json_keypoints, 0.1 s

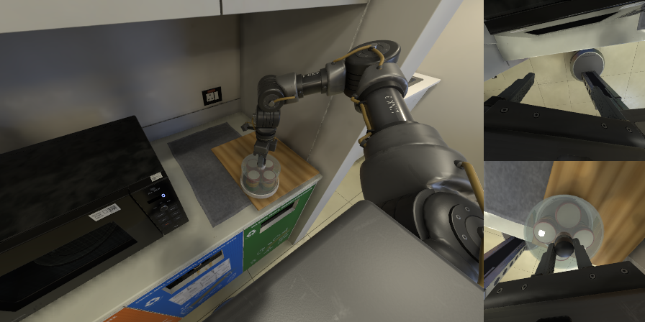R 493 -372 1075, 0 0 -100, 60 -80 0, 33. L 350 330 1320, 0 0 -100, -34 -94 0, 110. Base. Head -32 46. Camera 118 -42 1584, 59 -37 -72, -53 -85 0
{"right": {"points": [493.0, -372.1, 1195.0, 477.2, -351.3, 1074.9, 509.3, -393.6, 1075.1]}, "left": {"points": [350.1, 330.7, 1440.4, 327.8, 269.3, 1320.6, 372.4, 391.4, 1320.2]}, "base": [0.0, 0.0, 0.000], "head": [-0.557, 0.803]}

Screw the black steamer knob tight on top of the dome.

{"right": {"points": [493.6, -373.3, 1193.9, 474.6, -348.0, 1073.8, 512.8, -399.4, 1074.0]}, "left": {"points": [350.8, 330.1, 1440.4, 328.5, 268.6, 1320.6, 373.0, 390.7, 1320.2]}}
